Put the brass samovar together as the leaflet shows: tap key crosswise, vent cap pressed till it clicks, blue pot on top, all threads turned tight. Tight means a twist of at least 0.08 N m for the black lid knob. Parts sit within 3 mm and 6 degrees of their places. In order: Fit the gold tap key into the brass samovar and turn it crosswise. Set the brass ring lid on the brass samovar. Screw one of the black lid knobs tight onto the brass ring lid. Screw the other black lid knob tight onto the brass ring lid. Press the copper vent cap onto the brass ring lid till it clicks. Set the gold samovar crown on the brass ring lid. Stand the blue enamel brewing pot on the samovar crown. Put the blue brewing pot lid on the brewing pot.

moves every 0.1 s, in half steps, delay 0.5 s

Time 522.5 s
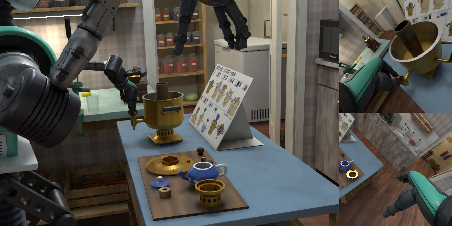C515 R519520436500600500591500541096t515488623i521606624m504606625r487607622l472604602e452536395 L461601637501600505472505404000t515463625i516445626m506456574r490460566l478461559e370548633

Lm500500497l500500498
Lm500500497r500500497l500500498
hold
Lm500500497r500499497l500499498
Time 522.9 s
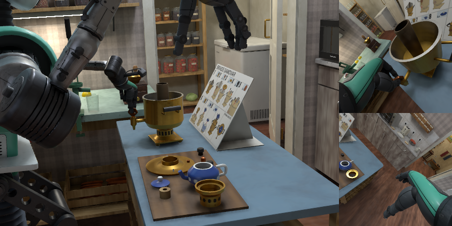C515 R519520436500600500591500541096t515488623i521606624m504606625r487607622l472604602e452536395 L461601637501600505472505404000t515462624i517446625m506456571r490460563l479461556e370548633

L500498500501506498500
L500498500503514499500m500500497r499499498l500499498
L500498500503522499500
L500500500503528499500
L500500500503534499500t502490497m500499499r500498499l500499499
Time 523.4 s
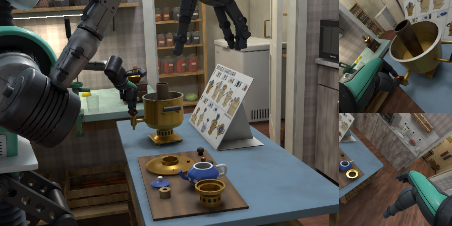C515 R519520436500600500591500541096t515488623i521606624m504606625r487607622l472604602e452536395 L461601637501600505472505404000t515462624i517446626m507456567r491460559l479460553e370548633

L498498499503536499500
L497498501502536496500
L499498502502536496500
L500498500503536499500
